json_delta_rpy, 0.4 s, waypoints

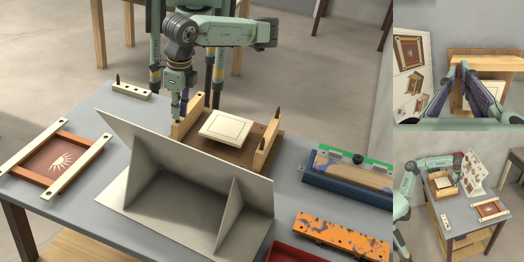R 724 -81 132, 1 1 -100, -88 48 -1, 9. Base. Camera 1633 -150 792, -78 11 -62, 9 99 6

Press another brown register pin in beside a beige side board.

{"arm": {"position": {"x": 0.7, "y": 0.2, "z": -12.9}, "rotation": {"roll": -0.1, "pitch": 0.0, "yaw": 0.0}, "grip": 0.00}, "base": {"forward": -0.1, "left": 0.0, "turn_left": 0.0}}
